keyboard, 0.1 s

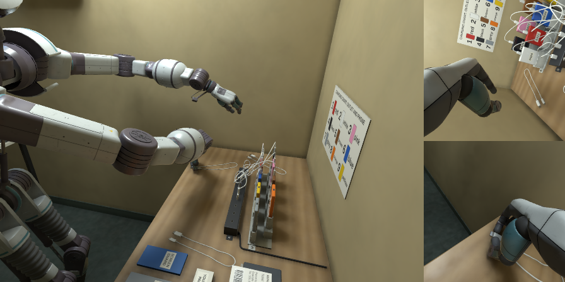R -87 720 1139, 0 100 0, -23 0 97, 2, tips 24 42 132, 27 73 134, 9 54 90. L 132 415 1229, 50 76 41, -76 17 63, 10, tips 21 -37 153, 23 -80 155, 9 -54 93. Base. Camera 718, 1 44 90, 100 -2 0

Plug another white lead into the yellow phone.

R> r1 x2 middle 0 0 -2 L> x1
